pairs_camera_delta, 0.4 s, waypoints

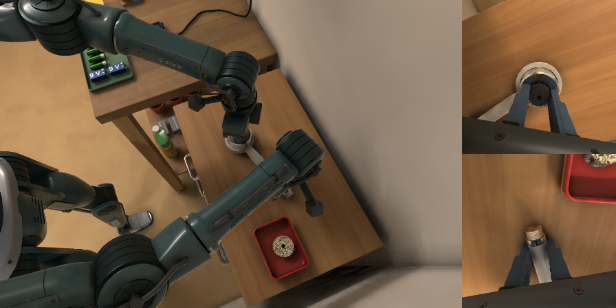R 117 73 636, 4 36 93, -78 59 -19, 23. L 20 -53 651, 4 38 93, 20 -91 36, 27. Base. Camera 636, -5 -38 -92

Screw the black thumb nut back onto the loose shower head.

R: position x=+1 y=+0 z=-1 rotation rx=+0.0 ry=+0.0 rz=-0.5 grip=-23 | L: position x=+0 y=-1 z=+0 rotation rx=+1.6 ry=+19.0 rz=+45.9 grip=-26 | base forward=+0 left=+0 turn_left=+0.0
